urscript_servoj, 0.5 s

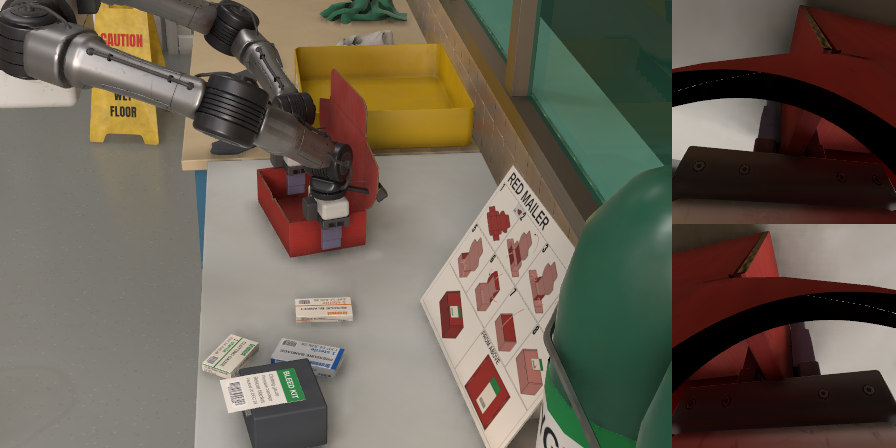R joints 82 30 -121 84 85 -54 43, 545 -195 826, 1 0 -100, 24 -97 0, 16. L joints 62 18 -92 87 64 -78 86, 488 27 827, 0 0 -100, 25 -97 0, 9. Torso joints 393. Camera 413 -1868 1827, 8 86 -50, 100 -8 1
servoj([1.4348, 0.5236, -2.1178, 1.4648, 1.4914, -0.9392, 0.7586]) # right
rq_move(213) # right
servoj([1.0840, 0.3145, -1.6084, 1.5147, 1.1131, -1.3678, 1.5045]) # left
rq_move(230) # left
set_torso([0.393])

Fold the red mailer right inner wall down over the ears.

servoj([1.4336, 0.5246, -2.1125, 1.4688, 1.4873, -0.9460, 0.7619]) # right
rq_move(169) # right
servoj([1.0837, 0.3186, -1.6070, 1.5218, 1.1116, -1.3695, 1.5067]) # left
rq_move(172) # left
set_torso([0.392])
